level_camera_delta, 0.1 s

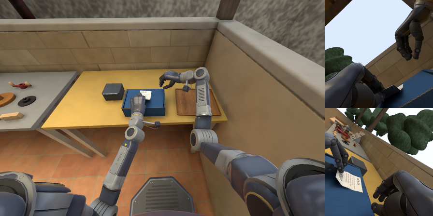R 5 433 534, -45 86 22, -77 -50 39, 8, tips 15 35 124, 21 58 126, 4 58 125, -12 59 121, -27 61 109. L -113 463 451, -2 53 85, 2 85 -53, 0, tips 15 -41 124, 21 -51 126, 3 -53 124, -12 -46 121, -28 -49 110. Base. Head -2 50. Camera 582, 0 77 64, 100 0 0

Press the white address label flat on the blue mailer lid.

R500500500t500500500i500500500m500500500r500500500l500500500 L500506497500500500500t502488496i499511495m501505498r500500500l500500500 B500500500 E499500
